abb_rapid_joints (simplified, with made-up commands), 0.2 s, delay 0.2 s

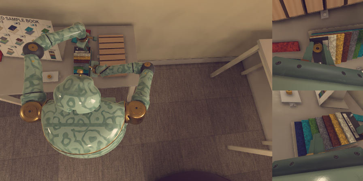R joints 80 21 -103 111 36 -39 -146, 427 107 50, 33 75 -58, 91 -8 41, 0. L joints 105 14 -115 66 132 -85 145, 577 103 76, 0 -1 -100, -95 31 0, 24. Torso joints 336. Base. Camera -27 -168 1102, 26 -10 -96, 0 -100 10
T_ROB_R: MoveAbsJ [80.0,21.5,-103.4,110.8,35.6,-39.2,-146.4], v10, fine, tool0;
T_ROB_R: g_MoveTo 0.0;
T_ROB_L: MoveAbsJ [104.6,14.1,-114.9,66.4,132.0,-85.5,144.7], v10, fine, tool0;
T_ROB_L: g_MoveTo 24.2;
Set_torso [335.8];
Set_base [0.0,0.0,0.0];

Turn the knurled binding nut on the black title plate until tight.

T_ROB_R: MoveAbsJ [80.1,21.5,-103.3,111.0,35.6,-39.3,-146.3], v10, fine, tool0;
T_ROB_L: MoveAbsJ [100.3,15.9,-106.1,66.8,126.7,-91.9,97.1], v200, fine, tool0;
T_ROB_L: g_MoveTo 0.1;
